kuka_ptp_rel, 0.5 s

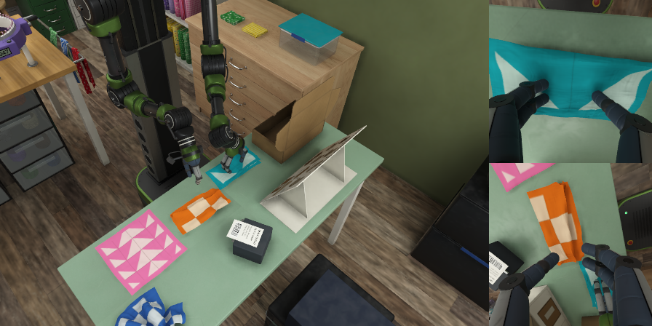R joints -4 -8 117 -16 -63 -160, 499 -225 150, 13 -4 -99, -96 26 -14, 32, tips 0 -25 146, 12 24 147, -12 24 147. L joints -36 19 64 -33 -106 -57, 479 0 19, 0 0 -100, 2 100 0, 61, tips 0 40 145, 12 -39 147, -12 -38 147. Torso joints 723. Base. Camera 1194 -672 1204, -45 46 -77, 70 72 2

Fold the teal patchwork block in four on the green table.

R: PTP_REL {A1 0.02, A2 0.05, A3 -0.07, A4 0.02, A5 0.00, A6 -0.02}
L: PTP_REL {A1 -0.07, A2 0.34, A3 -1.29, A4 0.18, A5 0.75, A6 0.59}
L: GRIP(58.4)
L: SET_thumb({thumb_x 0.0, thumb_y -2.8, thumb_z 0.0})
L: SET_index({index_x 0.0, index_y 2.5, index_z -0.1})
L: SET_middle({middle_x 0.0, middle_y 2.1, middle_z -0.1})
